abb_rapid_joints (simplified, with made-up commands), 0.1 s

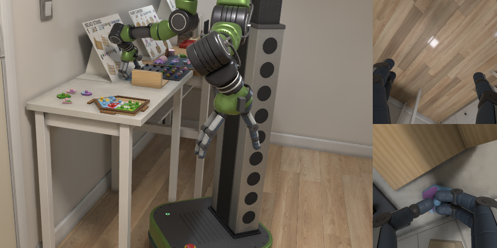R joints 49 -4 85 -41 -91 -74, 231 -517 9, -4 -3 -100, 88 47 -5, 2, tips 0 -10 129, 12 9 131, -12 8 130. L joints 56 34 60 -36 -114 -65, 341 703 170, 0 0 -100, -100 0 0, 126, tips 0 75 145, 12 -74 147, -12 -74 147. Torso joints 759. Base. Camera 831 1563 589, -38 -86 -35, -92 38 6
T_ROB_R: MoveAbsJ [49.5,-4.5,84.7,-41.5,-90.7,-74.2], v10, fine, tool0;
T_ROB_R: g_MoveTo 1.6;
T_ROB_R: Set_thumb [0.0,-10.3,129.1];
T_ROB_R: Set_index [11.5,9.0,130.7];
T_ROB_R: Set_middle [-11.5,7.8,130.4];
T_ROB_L: MoveAbsJ [55.5,33.7,60.0,-35.6,-114.5,-64.6], v10, fine, tool0;
T_ROB_L: g_MoveTo 126.1;
T_ROB_L: Set_thumb [0.0,75.2,145.4];
T_ROB_L: Set_index [11.5,-74.1,146.5];
T_ROB_L: Set_middle [-11.5,-74.1,146.5];
Set_torso [758.8];
Set_base [0.0,0.0,0.0];

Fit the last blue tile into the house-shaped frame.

T_ROB_R: MoveAbsJ [49.5,-4.8,86.6,-41.5,-91.8,-75.2], v80, fine, tool0;
T_ROB_R: g_MoveTo 0.0;
T_ROB_R: Set_thumb [0.0,-8.7,129.0];
T_ROB_R: Set_index [11.5,7.4,129.8];
T_ROB_R: Set_middle [-11.5,7.6,130.1];
